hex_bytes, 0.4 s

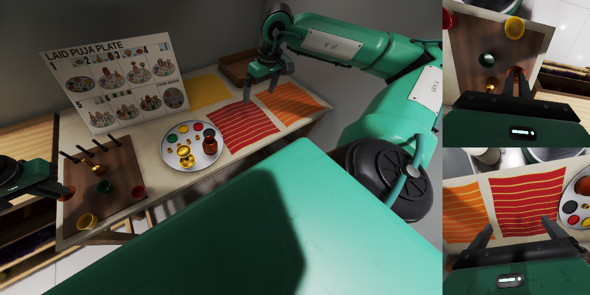R 140 353 460, 0 100 0, -85 0 -53, 110. L -450 414 117, 0 100 1, -85 0 -52, 12. Base. Head -32 57. Camera 1261, 0 84 54, 100 0 0

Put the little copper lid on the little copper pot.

8008008008008008000008AF48E690800800800ECF800800800800800
